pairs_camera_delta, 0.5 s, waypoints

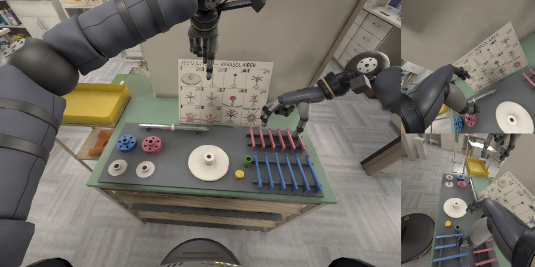R 238 -20 497, -19 83 52, -86 -39 32, 77, tips 15 0 124, 24 90 126, 6 94 125, -10 40 66, -21 39 60. L 23 -198 488, 0 67 75, 0 75 -67, 77, tips 15 0 124, 24 -90 126, 6 -94 125, -10 -40 66, -21 -39 60. Base. Head 0 51. Camera 628, 0 -63 -78

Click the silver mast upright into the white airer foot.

R: position x=-12 y=+97 z=+65 rotation rx=+13.2 ry=-7.0 rz=-17.1 grip=-41 thumb thumb_x=+0 thumb_y=+22 thumb_z=+0 index index_x=+0 index_y=-17 index_z=+0 middle middle_x=+0 middle_y=-23 middle_z=+0 ring ring_x=+0 ring_y=+0 ring_z=-1 little little_x=+0 little_y=+0 little_z=+0 | L: position x=-56 y=+52 z=+123 rotation rx=-11.3 ry=+0.9 rz=+1.3 grip=-30 thumb thumb_x=+0 thumb_y=-14 thumb_z=+0 index index_x=+0 index_y=+13 index_z=+0 middle middle_x=+0 middle_y=+16 middle_z=+0 ring ring_x=-1 ring_y=+0 ring_z=-1 little little_x=+0 little_y=+0 little_z=-1 | base forward=+0 left=+0 turn_left=+0.0
